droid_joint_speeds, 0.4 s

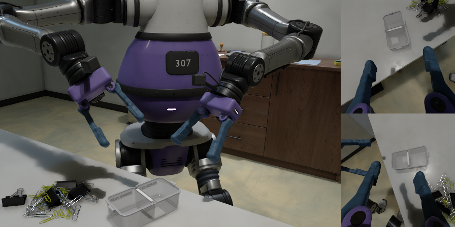R joints 74 60 -84 99 -92 39 -145, 590 -248 158, 50 50 -71, 15 -85 -50, 70. L joints 74 10 -89 69 -98 38 -8, 606 -97 111, 30 -64 -71, -90 -43 0, 96. Torso joints 206. Camera 1184 -293 382, -92 23 -31, 24 97 1

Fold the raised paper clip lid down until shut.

done
